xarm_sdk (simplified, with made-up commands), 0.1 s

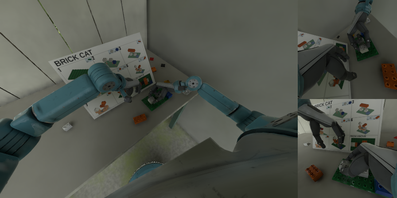R 465 -185 39, -14 73 -67, 98 21 3, 14, tips 15 26 124, 15 66 125, 6 45 63. L 497 -95 80, 0 1 -100, -57 82 1, 53, tips 15 -13 125, 21 -81 125, 4 -80 125. Base. Camera 184 -31 486, 53 -25 -81, -43 -90 0
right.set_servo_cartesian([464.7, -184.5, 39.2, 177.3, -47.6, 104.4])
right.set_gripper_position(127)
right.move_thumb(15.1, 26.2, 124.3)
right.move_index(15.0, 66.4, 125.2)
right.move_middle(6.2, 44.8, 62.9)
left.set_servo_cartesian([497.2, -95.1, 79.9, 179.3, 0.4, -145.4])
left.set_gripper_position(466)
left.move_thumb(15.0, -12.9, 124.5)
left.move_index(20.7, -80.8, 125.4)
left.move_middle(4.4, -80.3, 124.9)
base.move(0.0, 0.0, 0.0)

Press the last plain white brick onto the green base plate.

right.set_servo_cartesian([465.0, -183.5, 36.2, 177.6, -46.4, 105.7])
right.set_gripper_position(4)
right.move_thumb(17.6, 50.0, 116.4)
right.move_index(18.4, 43.5, 117.3)
right.move_middle(6.2, 44.9, 63.0)
left.set_servo_cartesian([497.4, -95.0, 79.7, 179.3, 0.4, -145.4])
left.set_gripper_position(465)
left.move_thumb(15.1, -12.9, 124.6)
left.move_index(20.6, -80.5, 125.4)
left.move_middle(4.3, -80.1, 124.9)
base.move(0.0, -0.1, 0.0)
